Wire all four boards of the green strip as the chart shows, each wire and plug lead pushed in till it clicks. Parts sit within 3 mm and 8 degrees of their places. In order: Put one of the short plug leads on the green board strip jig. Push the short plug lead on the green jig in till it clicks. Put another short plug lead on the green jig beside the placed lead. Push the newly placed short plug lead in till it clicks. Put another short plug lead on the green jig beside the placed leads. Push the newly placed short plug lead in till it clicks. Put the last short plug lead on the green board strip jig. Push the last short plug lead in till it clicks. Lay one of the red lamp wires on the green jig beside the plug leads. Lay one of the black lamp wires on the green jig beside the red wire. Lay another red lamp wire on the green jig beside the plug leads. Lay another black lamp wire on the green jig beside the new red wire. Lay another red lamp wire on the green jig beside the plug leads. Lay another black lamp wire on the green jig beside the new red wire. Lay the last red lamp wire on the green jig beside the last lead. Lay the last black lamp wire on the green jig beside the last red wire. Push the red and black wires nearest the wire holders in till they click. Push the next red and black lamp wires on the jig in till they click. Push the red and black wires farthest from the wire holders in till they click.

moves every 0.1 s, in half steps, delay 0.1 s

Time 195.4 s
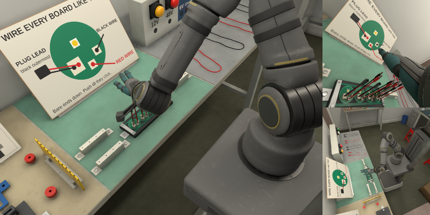C547 R471635383487595530466467588025t547587563i522621581m504629586e535542372

R500534498e473532516
R500524500
R500518502
R500518502
R500518502
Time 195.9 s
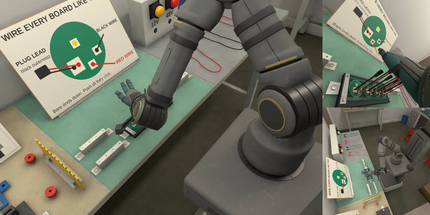C547 R471643383488594532467466588025t547587563i523621581m504629586e529548375

R502520502
R502522502
R502526502
R502526502
hold
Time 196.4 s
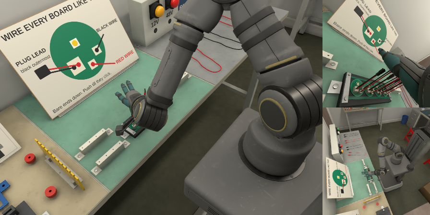C547 R471644383488594532467466588025t547587563i523621581m504629586e528549376

hold
hold
R500508502
R500492502
R501472504
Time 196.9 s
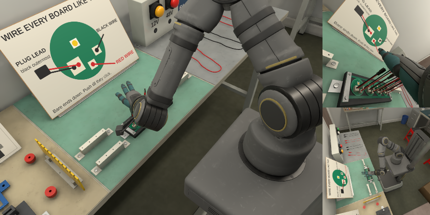C547 R471644382488594531467467588025t547587563i523621581m504629586e528549376

R505456507
R513452518e541462486
R526462530
R532482541
R534498543
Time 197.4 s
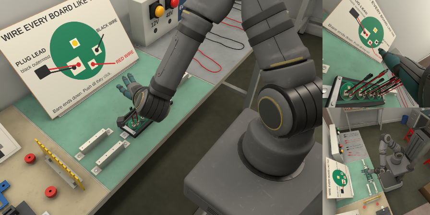C547 R473637385488594532467466588025t547587563i523621581m504629586e534543373

R527516534
R517528523
R508530511
R503528505
R502522502
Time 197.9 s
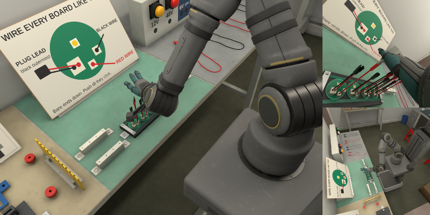C547 R477641390488594532467466588025t547587563i523621581m504629586e537543375

R500518502
R500518500
R500520500
R500524500
R500526502
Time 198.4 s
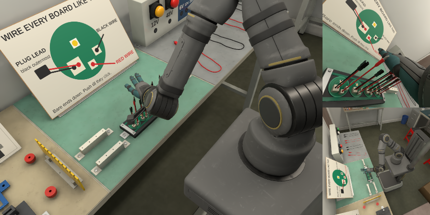C547 R477643390488594532467466588025t547587563i523621581m504629586e535545376

R498524500t501500500
R498526500
R498526500t499501500
Rt499501500
hold
Rt501500500
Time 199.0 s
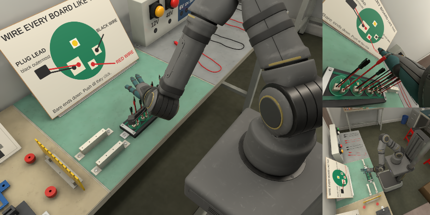C547 R477644391488594531467467588025t547587563i523621581m504629586e535546377

Rt499500500
hold
R498520500t498501500
R498508500t497501500e495512507
R500492500
R500472502t499500499
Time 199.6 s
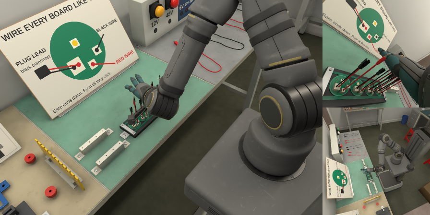C547 R477644390488594531467467589025t547587563i523621581m504629586e535546377

R503456505t499500499
R512454516
R524464530t500501500
R532484541t501500501
R534500543
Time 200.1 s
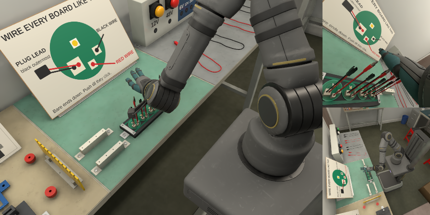C547 R479638392488594532467466588025t545588562i523621581m504629586e540541373

R527516534e518506517
R519528521
R508530511
R503526505
R500522502
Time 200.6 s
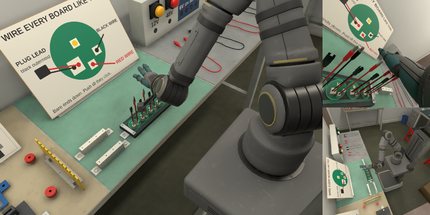C547 R484640398488594532467466588025t546587563i523621581m504629586e543541375

R500520500
R500518502
R500518500
R500520500
R502522502
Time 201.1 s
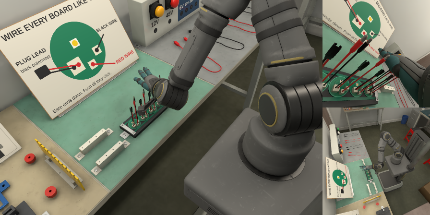C547 R484643398488594532467466588025t546587563i523621581m504629586e542544378

R502524502
R502526502
Rt501500500
hold
R500522502
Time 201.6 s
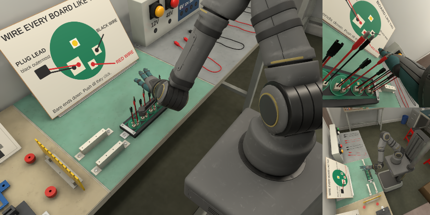C547 R484644398488594532467466588025t547587563i523621581m504629586e541544378

Rt501500499
Rt499500499
Rt500500499
R500520502t499500500
R500506502
R500490502
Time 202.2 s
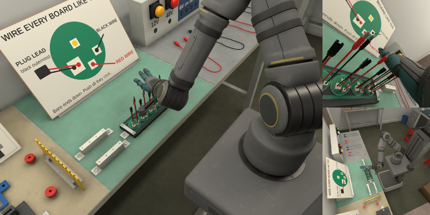C547 R484644398488594531467467588025t547587562i523621581m504629586e541544378

R501470504
R503454508e525464469
R513454518e533462467
R526464530
R533484539
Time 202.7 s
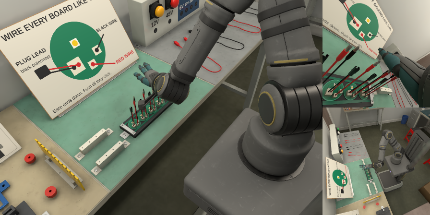C547 R485638399488594532467466588025t547587562i523621581m504629586e545540374

R534500543
R527516534
R517528523
R509530509
R503528505
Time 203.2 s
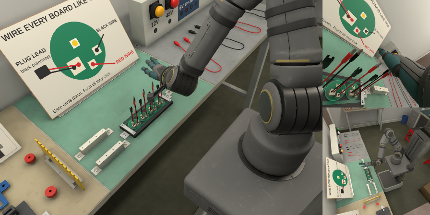C547 R490639406488594532467466588025t547587562i523621581m504629586e549538373

R502522502
R500520502
R500518500
R500518500
R500520500
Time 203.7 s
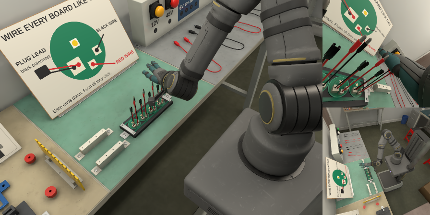C547 R490643406488594532467466588025t547587562i523621581m504629586e548542377

R500522500
R500524502t502499500
R500526502
R500526502
Rt502499500
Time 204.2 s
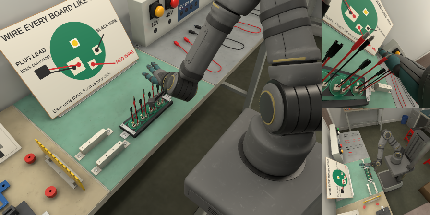C547 R490644406488594532467466588026t548586562i523621581m504629586e547543378

Rt498501501
hold
hold
R500504502t498501500e503508508
R500484500
R498458498
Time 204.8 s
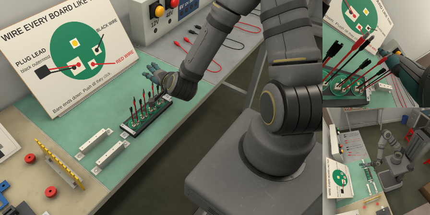C547 R490644406488594531467467588025t547587563i523621581m504629586e548542378

R495432491502498500500
R489420478492488497500t500500499
R485426465483478491500t501500500
R480440455476470486500t500500499
R477450450472466484500t500500501
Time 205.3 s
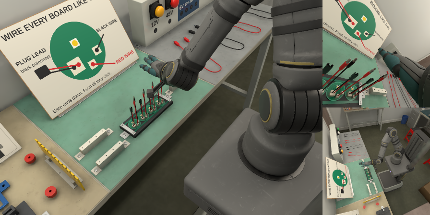C547 R489633403488595528463470588025t547587562i523621581m504629586e551532365

R477458450474466484500
R480464457477472489500
R484474471485480494500
R490486484
Rt500500499
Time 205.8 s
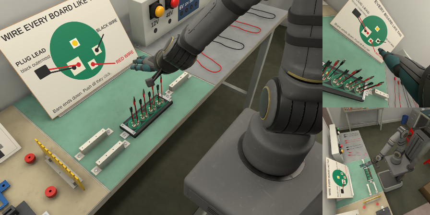C547 R485625394494599511444487582025t547587563i523621581m504629586e551524342

hold
hold
hold
hold
hold
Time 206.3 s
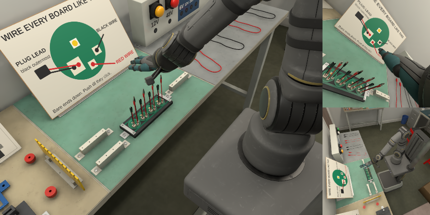C547 R485625393494599509442489581025t547587562i523621581m504629586e551524340

hold
hold
R500500502
hold
hold
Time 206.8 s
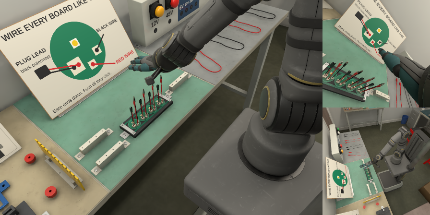C547 R485625393494599509442489581025t547587562i523621581m504629586e551524340

done
